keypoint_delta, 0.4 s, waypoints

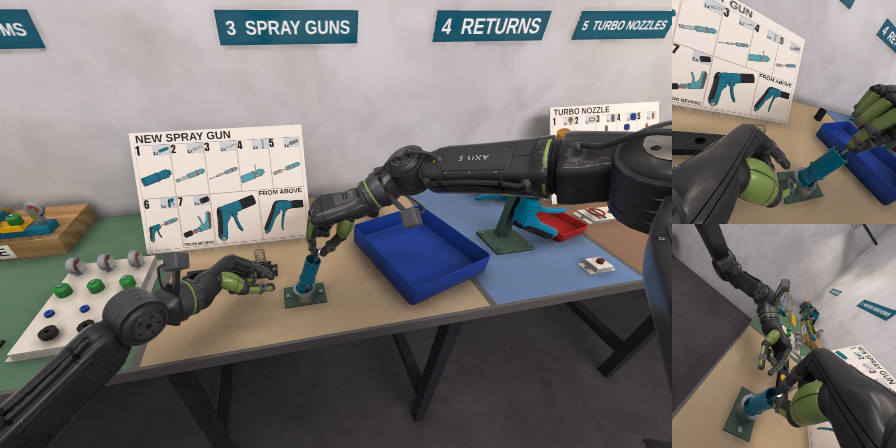R -32 369 430, -30 95 4, -95 -29 -13, 0, tips 15 38 124, 16 55 125, 7 45 63, -10 43 56, -22 41 51. L -135 432 408, 85 49 19, 21 3 -98, 3, tips 15 -33 124, 16 -60 126, 7 -43 75, -10 -40 66, -21 -39 60. Base. Head -11 35. Camera 1283, 0 58 81, 100 0 0

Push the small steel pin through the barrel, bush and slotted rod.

R500500500504501500495498499t501508498i501491497m500499500r500500500l500500500 L500509500505490503507491494t500500500i500500500m500500500r500500500l500500501 B500500500
